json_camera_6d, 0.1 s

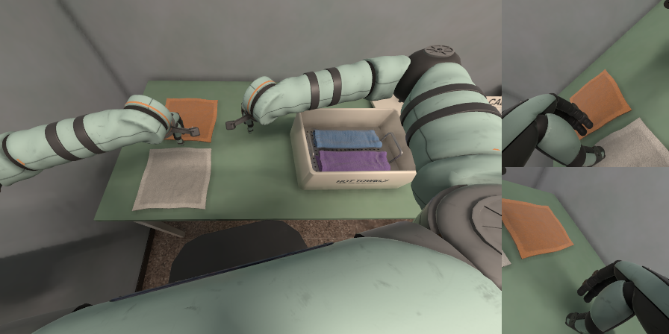R -8 -130 554, -2 47 88, -23 -86 45, 26, tips 13 20 105, 18 58 105, 3 59 105. L -208 -90 529, -2 46 89, 23 87 -45, 26, tips 12 -20 104, 17 -59 105, 3 -59 105. Base. Camera 1402, 2 -46 -89
{"right": {"position": [-0.008, -0.130, 0.554], "rotation": [-0.973, 0.195, -0.120, -0.229, -0.862, 0.452], "gripper": 0.026, "thumb": [0.013, 0.020, 0.105], "index": [0.018, 0.058, 0.105], "middle": [0.003, 0.059, 0.105]}, "left": {"position": [-0.208, -0.090, 0.529], "rotation": [0.974, -0.193, 0.122, 0.227, 0.865, -0.447], "gripper": 0.026, "thumb": [0.012, -0.020, 0.104], "index": [0.017, -0.059, 0.105], "middle": [0.003, -0.059, 0.105]}, "base": [0.000, 0.000, 0.000]}

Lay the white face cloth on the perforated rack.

{"right": {"position": [-0.007, -0.130, 0.554], "rotation": [-0.973, 0.194, -0.123, -0.229, -0.862, 0.452], "gripper": 0.026, "thumb": [0.013, 0.020, 0.105], "index": [0.018, 0.058, 0.105], "middle": [0.003, 0.059, 0.105]}, "left": {"position": [-0.207, -0.090, 0.529], "rotation": [0.973, -0.191, 0.125, 0.228, 0.865, -0.447], "gripper": 0.026, "thumb": [0.012, -0.019, 0.104], "index": [0.017, -0.059, 0.105], "middle": [0.003, -0.059, 0.105]}, "base": [0.002, 0.041, 0.021]}
